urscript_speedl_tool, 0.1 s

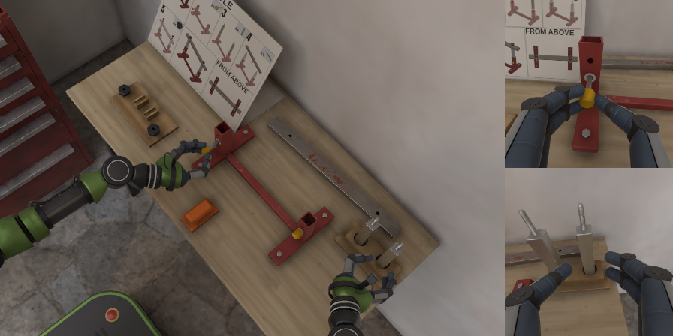R 327 1124 266, 67 47 57, 64 0 -76, 42, tips 0 -30 146, 12 29 147, -12 29 147. L -80 1184 582, 67 34 66, 68 7 -73, 10, tips 0 14 144, 12 -14 146, -12 -12 146. Base. Camera 1270, 4 91 42, 100 -4 0

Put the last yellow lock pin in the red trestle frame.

speedl(in_tool([0.000, 0.000, 0.000, 0.00, 0.00, 0.00]), a=5) # right
rq_move(170) # right
set_thumb([0.000, 0.000, 0.000]) # right
set_index([0.000, 0.000, 0.000]) # right
set_middle([0.000, 0.000, 0.000]) # right
speedl(in_tool([0.010, 0.002, 0.023, 0.00, 0.00, 0.00]), a=5) # left
rq_move(255) # left
set_thumb([0.000, 0.000, 0.000]) # left
set_index([0.000, 0.000, 0.000]) # left
set_middle([0.000, 0.000, 0.000]) # left
set_base([0.000, 0.000, 0.00])
